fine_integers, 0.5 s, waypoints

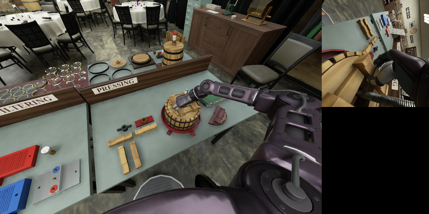R 477 -220 947, 39 7 -92, -16 99 1, 27, tips 13 16 105, 19 56 105, 5 56 105, -8 36 47, -18 35 43. Base. Head -14 52. Camera 124 -22 1447, 60 -15 -78, -25 -97 0
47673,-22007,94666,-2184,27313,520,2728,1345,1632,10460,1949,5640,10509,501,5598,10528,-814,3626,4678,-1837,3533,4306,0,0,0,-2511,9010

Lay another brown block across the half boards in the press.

47692,-22011,94709,-2208,27375,430,5206,1257,650,10468,1965,6918,10516,503,6995,10544,-814,3426,5034,-1839,3384,4662,-1,0,0,-2506,9008
